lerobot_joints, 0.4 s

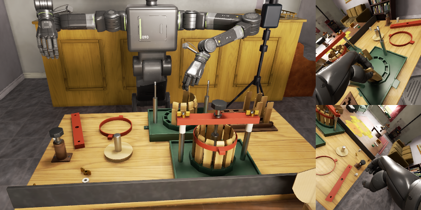R joints 69 87 -45 106 92 -76 5, 411 -436 377, 0 0 -100, 97 25 0, 30, tips 15 24 124, 21 69 125, 4 69 125, -12 70 122, -28 72 109. L joints 93 65 -111 130 58 -40 53, 367 150 186, -9 -18 -98, -87 50 -2, 3, tips 15 -36 124, 25 -54 126, 6 -55 125, -10 -43 56, -22 -42 51. Torso joints 377. Base. Camera 1473 -76 674, -88 7 -46, 7 100 0
{"right_j1.pos": 68.6, "right_j2.pos": 86.8, "right_j3.pos": -44.8, "right_j4.pos": 105.7, "right_j5.pos": 92.4, "right_j6.pos": -76.3, "right_j7.pos": 4.8, "right_grip.pos": 31, "right_thumb_x.pos": 15.0, "right_thumb_y.pos": 24.5, "right_thumb_z.pos": 124.1, "right_index_x.pos": 21.0, "right_index_y.pos": 69.3, "right_index_z.pos": 125.4, "right_middle_x.pos": 4.1, "right_middle_y.pos": 69.0, "right_middle_z.pos": 125.4, "right_ring_x.pos": -12.4, "right_ring_y.pos": 70.1, "right_ring_z.pos": 121.7, "right_little_x.pos": -27.6, "right_little_y.pos": 72.0, "right_little_z.pos": 109.0, "left_j1.pos": 93.4, "left_j2.pos": 65.0, "left_j3.pos": -111.0, "left_j4.pos": 130.4, "left_j5.pos": 57.5, "left_j6.pos": -40.0, "left_j7.pos": 52.7, "left_grip.pos": 4, "left_thumb_x.pos": 14.6, "left_thumb_y.pos": -36.1, "left_thumb_z.pos": 124.3, "left_index_x.pos": 24.8, "left_index_y.pos": -53.5, "left_index_z.pos": 125.9, "left_middle_x.pos": 6.3, "left_middle_y.pos": -55.5, "left_middle_z.pos": 125.4, "left_ring_x.pos": -10.3, "left_ring_y.pos": -43.1, "left_ring_z.pos": 55.9, "left_little_x.pos": -22.1, "left_little_y.pos": -42.1, "left_little_z.pos": 50.7, "t1.pos": 377.1, "forward.pos": 0.0, "left.pos": 0.0, "turn_left.pos": 0.0}

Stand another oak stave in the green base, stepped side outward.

{"right_j1.pos": 68.6, "right_j2.pos": 86.8, "right_j3.pos": -44.8, "right_j4.pos": 105.7, "right_j5.pos": 92.5, "right_j6.pos": -76.3, "right_j7.pos": 4.8, "right_grip.pos": 31, "right_thumb_x.pos": 15.1, "right_thumb_y.pos": 24.5, "right_thumb_z.pos": 124.1, "right_index_x.pos": 20.9, "right_index_y.pos": 68.5, "right_index_z.pos": 125.7, "right_middle_x.pos": 4.1, "right_middle_y.pos": 69.0, "right_middle_z.pos": 125.4, "right_ring_x.pos": -12.5, "right_ring_y.pos": 70.0, "right_ring_z.pos": 121.8, "right_little_x.pos": -27.5, "right_little_y.pos": 72.2, "right_little_z.pos": 109.0, "left_j1.pos": 92.2, "left_j2.pos": 64.5, "left_j3.pos": -110.1, "left_j4.pos": 131.8, "left_j5.pos": 52.7, "left_j6.pos": -42.9, "left_j7.pos": 58.4, "left_grip.pos": 0, "left_thumb_x.pos": 16.5, "left_thumb_y.pos": -51.1, "left_thumb_z.pos": 118.7, "left_index_x.pos": 22.1, "left_index_y.pos": -44.3, "left_index_z.pos": 122.2, "left_middle_x.pos": 5.4, "left_middle_y.pos": -48.3, "left_middle_z.pos": 121.8, "left_ring_x.pos": -10.6, "left_ring_y.pos": -42.6, "left_ring_z.pos": 55.7, "left_little_x.pos": -21.7, "left_little_y.pos": -42.1, "left_little_z.pos": 50.6, "t1.pos": 377.1, "forward.pos": 0.0, "left.pos": 0.0, "turn_left.pos": 0.0}
